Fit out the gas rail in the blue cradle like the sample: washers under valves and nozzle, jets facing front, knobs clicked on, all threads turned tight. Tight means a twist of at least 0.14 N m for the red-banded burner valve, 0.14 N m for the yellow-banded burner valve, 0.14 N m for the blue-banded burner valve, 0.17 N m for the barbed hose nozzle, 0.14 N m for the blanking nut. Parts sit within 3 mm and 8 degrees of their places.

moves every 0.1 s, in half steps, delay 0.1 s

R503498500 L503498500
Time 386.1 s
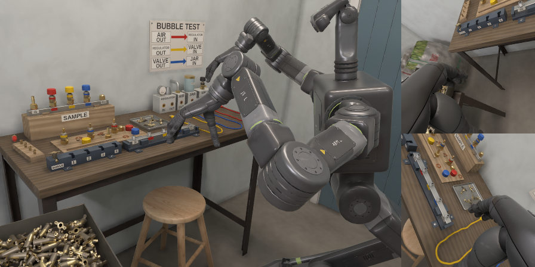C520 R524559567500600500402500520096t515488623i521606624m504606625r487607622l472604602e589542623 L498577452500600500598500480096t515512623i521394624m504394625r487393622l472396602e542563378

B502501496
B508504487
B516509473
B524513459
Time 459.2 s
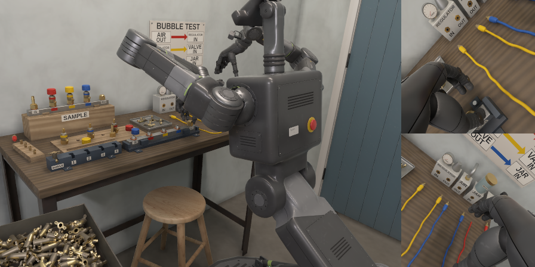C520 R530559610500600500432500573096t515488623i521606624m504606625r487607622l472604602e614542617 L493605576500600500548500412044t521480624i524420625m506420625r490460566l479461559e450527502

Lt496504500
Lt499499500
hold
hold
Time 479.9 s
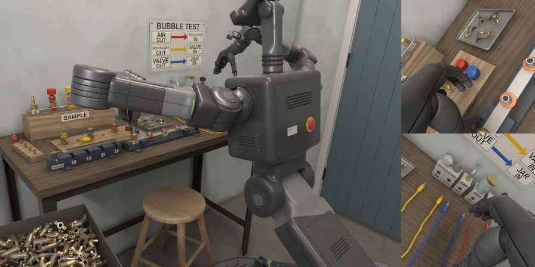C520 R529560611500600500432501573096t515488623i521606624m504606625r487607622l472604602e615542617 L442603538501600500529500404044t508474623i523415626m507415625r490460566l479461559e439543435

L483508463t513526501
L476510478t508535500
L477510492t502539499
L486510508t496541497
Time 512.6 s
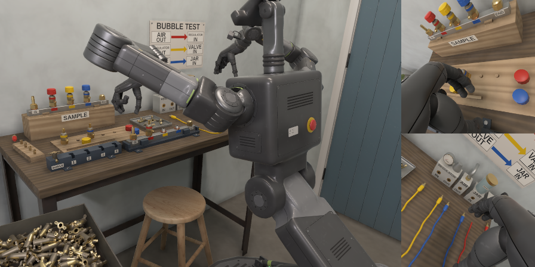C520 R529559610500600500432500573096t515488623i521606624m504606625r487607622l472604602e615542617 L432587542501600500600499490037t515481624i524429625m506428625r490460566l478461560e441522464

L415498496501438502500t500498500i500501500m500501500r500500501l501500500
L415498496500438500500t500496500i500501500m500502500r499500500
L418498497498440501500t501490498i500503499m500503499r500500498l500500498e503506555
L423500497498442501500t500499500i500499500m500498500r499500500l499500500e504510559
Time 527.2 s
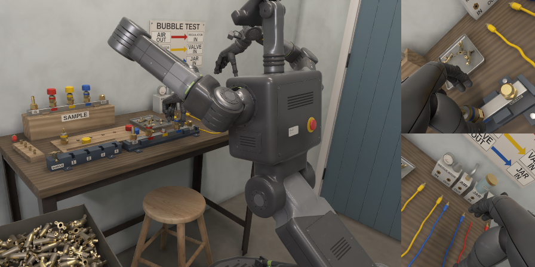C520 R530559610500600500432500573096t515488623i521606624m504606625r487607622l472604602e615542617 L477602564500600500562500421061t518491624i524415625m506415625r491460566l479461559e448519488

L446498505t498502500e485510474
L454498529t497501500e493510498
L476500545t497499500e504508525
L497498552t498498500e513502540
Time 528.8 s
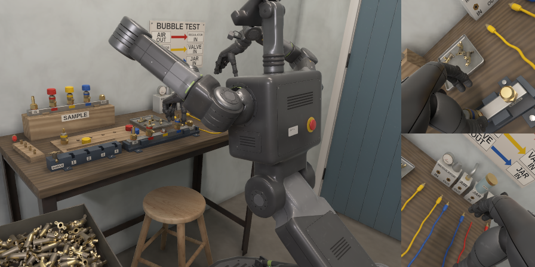C520 R530559610500600500432500573096t515488623i521606624m504606625r487607622l472604602e615542617 L479602566500600501562501422055t524485624i524415625m506415625r491460566l479461559e449519491

Lt486512500
Lt484513499
Lt482513499
Lt480514498
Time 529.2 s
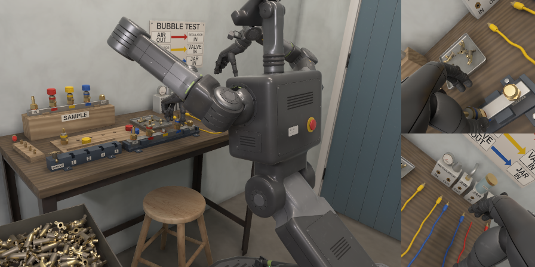C520 R530559610500600500432500573096t515488623i521606624m504606625r487607622l472604602e614542617 L479602565500600501562501422057t524487625i524415625m506415625r491460566l479461559e448519490

L497500490t479514498
L509498496t477515497
L518494501t476515496
L516478501t478516496
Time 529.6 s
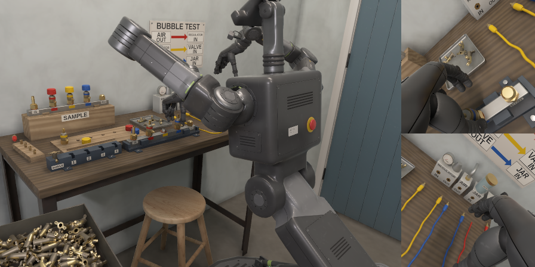C520 R530559610500600500432500573096t515488623i521606624m504606625r487607622l472604602e614542618 L481602566500600501563501422058t515488625i524415625m506415625r491460566l479461559e449518492

L505460494499498498500t482516495
L489438488500492500500t486512496e510468473
L476426488500486500500t505502500i500504500m500503500e511464464
L454426482500476500500t515490503i500509500m500508500e507468452
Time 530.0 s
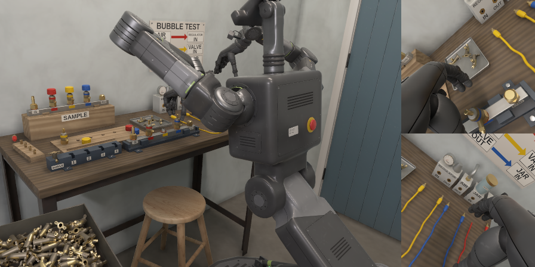C520 R529559610500600500431500573096t515488623i521606624m504606625r487607622l472604602e614542617 L479591564500600501567501426073t499504621i524416625m506415625r491460566l479461559e451513487

L431438471500466500500t515486504i500512501m500512500e497480445
L410464460500458500500t509486502i500510500m500511500e489494446
L398482454500452500500t504488501i500505500m500505500e486502451
L396496450500450500500t502490500i500503500m500503500e483512458
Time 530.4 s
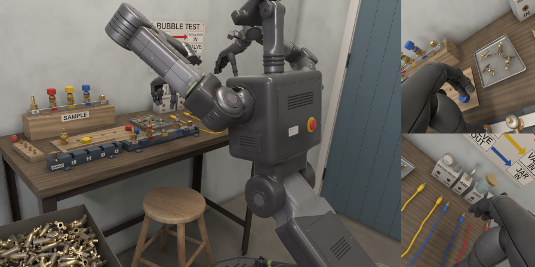C520 R530559610500600500432500573096t515488623i521606624m504606625r487607622l472604602e615542617 L463583558500600501585500447045t514488625i524428625m506428625r491460566l479461559e450511476

L395496453498452501500t501490500e487510462
L397498455498452501500t500499500i500503500m500503500e486516471
L397498455500452500500t500494499i500505499m500505499r499500498l500500499e476532471
L397498455500452500500t500496500i500500499m501500500r499500500l500500501e475534474
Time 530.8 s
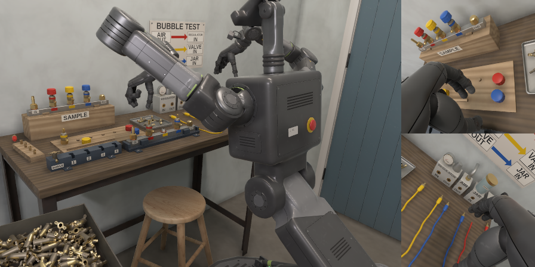C520 R530559610500600500432500573096t515488623i521606624m504606625r487607622l472604602e615542617 L441583549500600500598500479035t515481624i524431625m506431625r490460566l479461559e446515468

L394500452498452501500t500493499i500501499m500501499l501500500e480530477
L395498453500450503500t500499500i500497500m500497500r500500501l500500501e480536483
L398498454501452502500i500498501
L397498455500452500500
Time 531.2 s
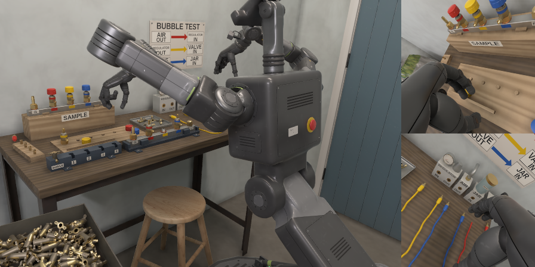C520 R529559610500600500432500573096t515488623i521606624m504606625r487607622l472604602e615542617 L419583540500600501599500513032t515477624i524430625m506430625r490460566l478461560e442522464

L398498454498452501500
L398498454498452501500
L399500455500452503500e496510518
L401506457501454502500
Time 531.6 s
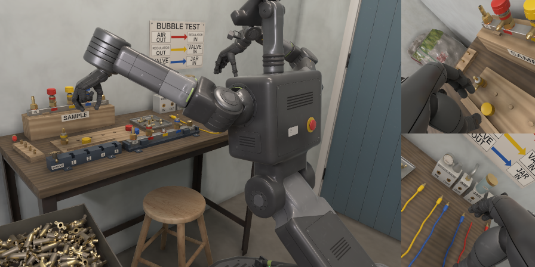C520 R529559610500600500432500573096t515488623i521606624m504606625r487607622l472604602e615542617 L398583530501600500589499546033t515477624i524429626m506429625r490460566l478461560e440525465

L413514463501458502500
L433536470500466500500
L458550481500476503500e484546522
L480552490500486503500e488538514
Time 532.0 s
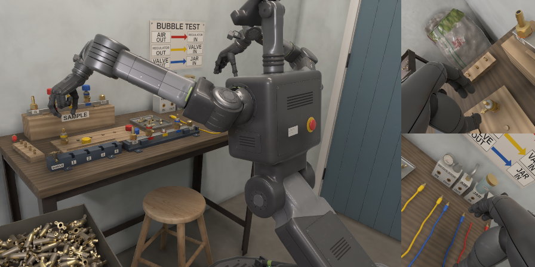C520 R529559610500600500432500573096t515488623i521606624m504606625r487607622l472604602e615542617 L383590524501600500575499566033t515477624i524429626m506429625r490460566l478461560e438532470

L492542493500490503500e492528509
L499522498
hold
L503498500
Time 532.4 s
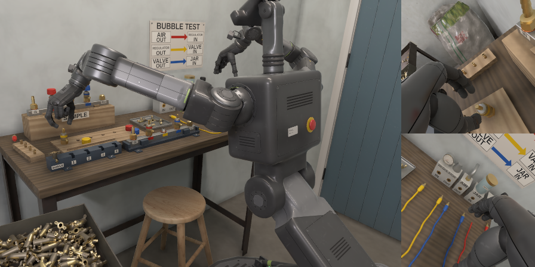C520 R529559610500600500432500573096t515488623i521606624m504606625r487607622l472604602e615542617 L382596524499600500572500570033t515477624i524429626m506429625r490460566l478461560e437535471

hold
hold
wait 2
L503498500
hold
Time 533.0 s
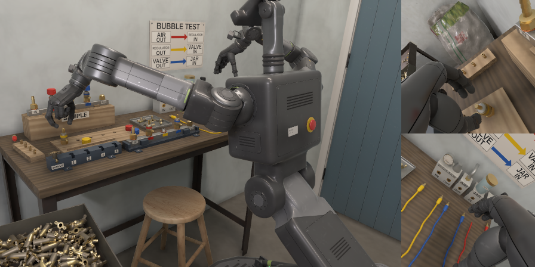C520 R529559610500600500432500573096t515488623i521606624m504606625r487607622l472604602e615542617 L382596524499600500572500570033t515477624i524429626m506429625r490460566l478461560e437535471

hold
hold
L503510498500498497500
L503524498
L500534497
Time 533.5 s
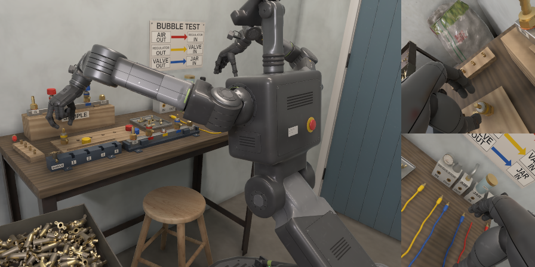C520 R529559610500600500432500573096t515488623i521606624m504606625r487607622l472604602e615542617 L383598524501600500571499570033t515477624i524429626m506429625r490460566l478461560e436537472

L500532497
L502530499
L502524499
L502518499
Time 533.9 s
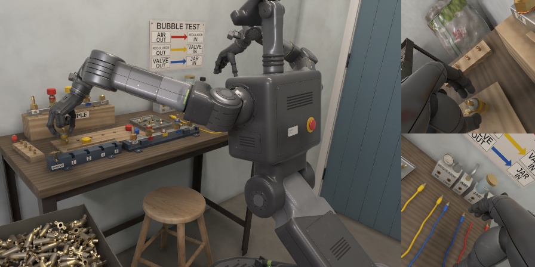C520 R529559610500600500432500573096t515488623i521606624m504606625r487607622l472604602e615542617 L382605524501600500571499570033t515477624i524429626m506429625r490460566l478461560e436540472

L502512499
hold
L502500499
hold
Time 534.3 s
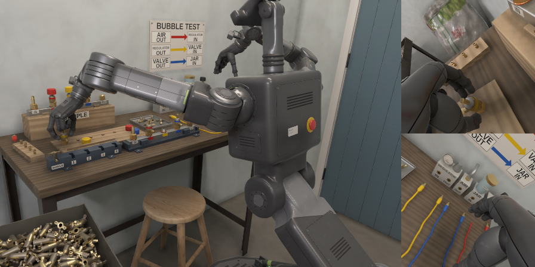C520 R529559610500600500432500573096t515488623i521606624m504606625r487607622l472604602e615542617 L382607524501600500571499570033t515477624i524429626m506429625r490460566l478461560e435541472

Lt500496500i500506500m500504500
hold
Lt500496500i500506499m500504500
Lt500496500i500506499m500504500
Li500505500m500504500
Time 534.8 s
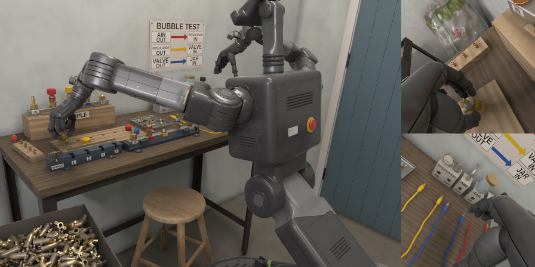C520 R529559610500600500432500573096t515488623i521606624m504606625r487607622l472604602e615542617 L382607524501600500571499570023t515473624i524436625m506434625r490460566l478461560e435541472

Lt500497500m500504500
Lt500501500i500498500m500504500
Lm500504500
Lm500505500
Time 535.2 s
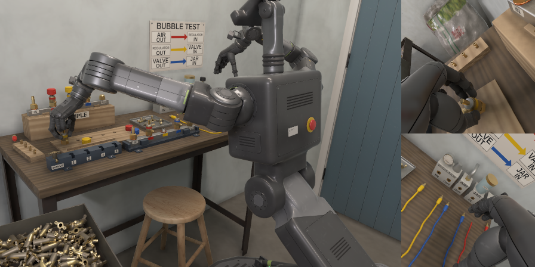C520 R529559610500600500432500573096t515488623i521606624m504606625r487607622l472604602e615542617 L382607524501600500571499570020t515472624i524437625m506438625r490460566l478461560e435541472

Lt500497500i500502500m500501500
Lt500492498i499505499m500502498r500500498l501500498
Lt500491498i499505499r500500497
Li499504499m500503498l501499497
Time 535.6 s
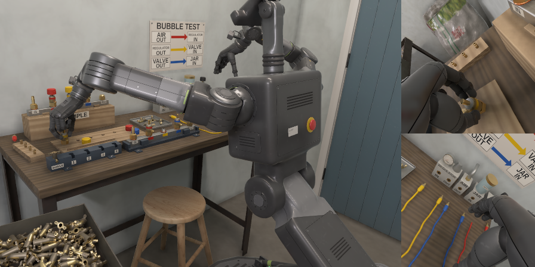C520 R529559610500600500432500573096t515488623i521606624m504606625r487607622l472604602e615542617 L382607524501600500571499570017t515471624i524438625m506439625r490460565l479461558e435541472

Lt501492498i499505499m500505498r500500497
Lt501490498i499506499m500506498r500500497l501500498
Lt501489497l500500498
Lr500500497l500500498
L502488499l500500498
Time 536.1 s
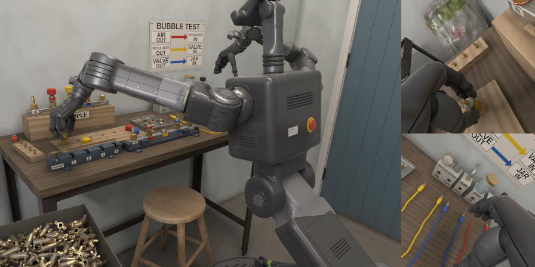C520 R529559610500600500432500573096t515488623i521606624m504606625r487607622l472604602e615542617 L382607524501600500571499570016t515470624i523439625m507439625r490460561l479460555e435541472

L503470500r500499497l500499498
L511450502e506474501
L528436507r500499498l500499498e508466497
L552432513t501489497i499506498r500499498l500499498e512460496
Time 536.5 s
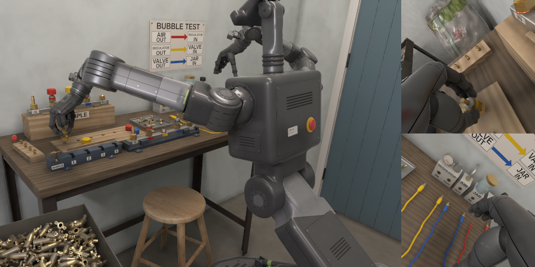C520 R529559610500600500432500573096t515488623i521606624m504606625r487607622l472604602e615542617 L384601524501600500571499570016t515470624i523439625m507439625r490459558l478459553e436536471

L580436523t501487496i499507497m499507497
L600446530t502485496i499508497r500499499
L615458534t502484495m499508497r500498499
L621468535499502498500m500507497e513474520
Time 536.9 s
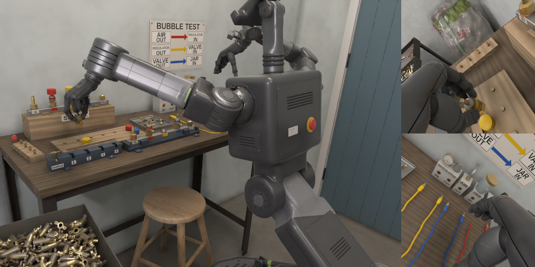C520 R529559610500600500432500573096t515488623i521606624m504606625r487607622l472604602e615542617 L400589529500600501571500570015t515470624i524439625m506439625r490458556l478458551e439529471

L625476537e516472528
L627482537500502500500e524462542
L629486539e530458550
L627490537e541448559
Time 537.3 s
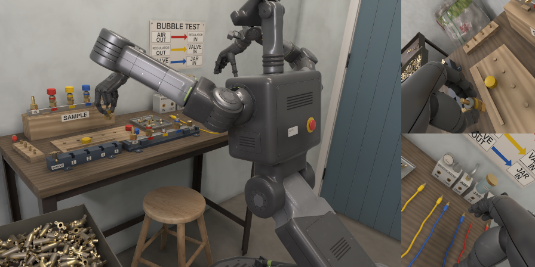C520 R529559610500600500432500573096t515488623i521606624m504606625r487607622l472604602e615542617 L425585537500600500572500569015t515470624i524439625m506439625r490457556l478458551e443522478

L627494537e548450564
L623496535499502498500e556448565
L617502533e553462565
L604508530e553468561
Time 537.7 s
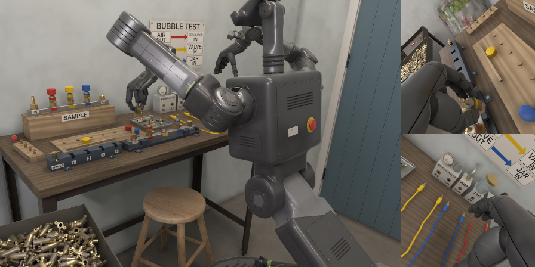C520 R530559610500600500432500573096t515488623i521606624m504606625r487607622l472604602e615542617 L451584544499600500573501568015t515470624i524439625m506439625r490457556l478458551e454512491

L588516524e551476555
L563520518e538488544
L540526510e519502533
L521522504
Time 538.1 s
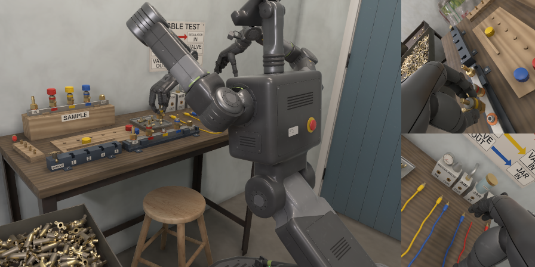C520 R530559610500600500432500573096t515488623i521606624m504606625r487607622l472604602e615542617 L467588549500600500573501568015t515470624i524439625m506439625r490457556l478458551e462509501

L507512500
hold
hold
hold
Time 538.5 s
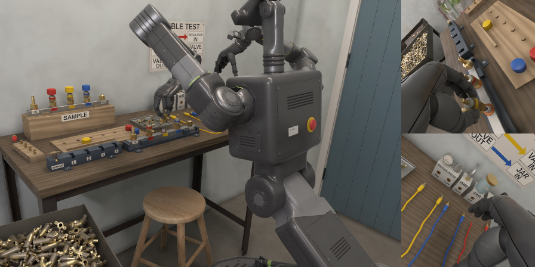C520 R530559610500600500432500573096t515488623i521606624m504606625r487607622l472604602e615542617 L469590550500600500573500568015t515470624i524439625m506439625r490457556l478458551e462510502

hold
hold
L499498496
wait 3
L498508497
L498518497
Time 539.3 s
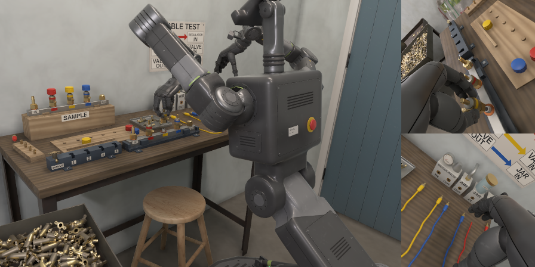C520 R530559610500600500432500573096t515488623i521606624m504606625r487607622l472604602e615542617 L468590550500600500573500568015t515470624i524439625m506439625r490457556l478458551e462510502

L498522497500498500500
L499520498
L499516498
L500512497
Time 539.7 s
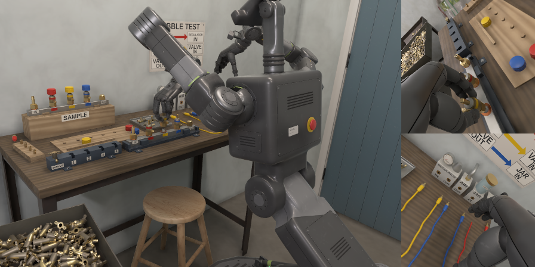C520 R530559610500600500432500573096t515488623i521606624m504606625r487607622l472604602e615542617 L468595550500600500572500569015t515470624i524439625m506439625r490457556l478458551e461512504

L500510497
L500510497
L500510497
L500506497
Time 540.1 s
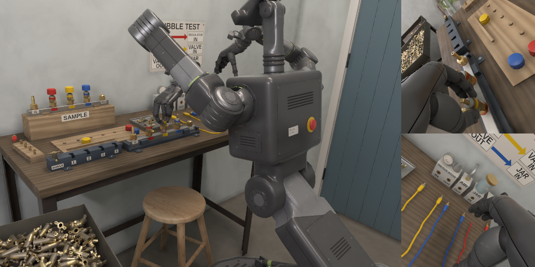C520 R530559610500600500432500573096t515488623i521606624m504606625r487607622l472604602e615542617 L468598550500600500572500569015t515470624i524439625m506439625r490457556l478458551e460514505

L499502498t501484495m500506498
L499502498
hold
hold
